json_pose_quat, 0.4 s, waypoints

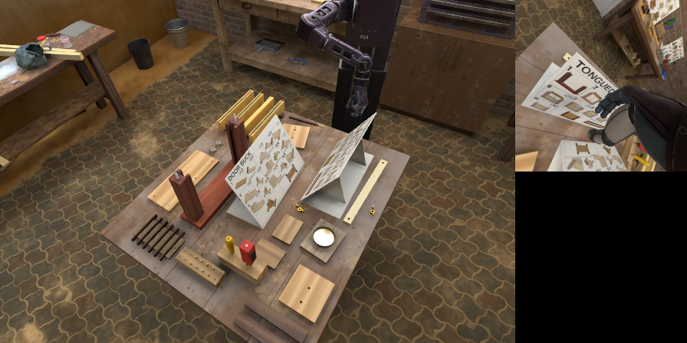R 488 -46 297, 7 -53 -85, 64 68 -37, 28, tips 12 19 105, 20 60 105, 5 59 105, -9 34 56, -18 33 50. Base. Camera 1635 -96 1232, -60 -22 -77, -24 97 -8
{"arm": {"position": [0.488, -0.046, 0.297], "rotation": [0.124, 0.319, 0.907, -0.246], "gripper": 0.028, "thumb": [0.012, 0.019, 0.105], "index": [0.020, 0.060, 0.105], "middle": [0.005, 0.059, 0.105], "ring": [-0.009, 0.034, 0.056], "little": [-0.018, 0.033, 0.050]}, "base": [0.000, 0.000, 0.000]}

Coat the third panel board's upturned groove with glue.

{"arm": {"position": [0.411, -0.124, 0.214], "rotation": [0.078, 0.526, 0.831, -0.163], "thumb": [0.012, 0.019, 0.104], "middle": [0.004, 0.059, 0.105], "ring": [-0.009, 0.034, 0.055]}}
